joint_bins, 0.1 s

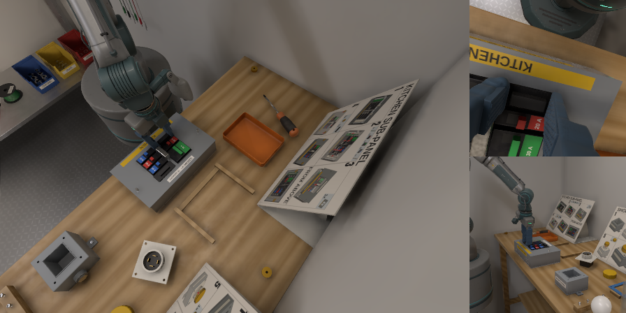R joints 21 5 132 10 46 -30, 363 -93 86, -1 14 -99, -3 99 14, 41. Torso joints 103. Base. Camera 781 -261 713, -30 34 -89, 76 65 -1

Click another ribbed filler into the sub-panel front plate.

128 125 126 127 132 129 117 128 128 128 128
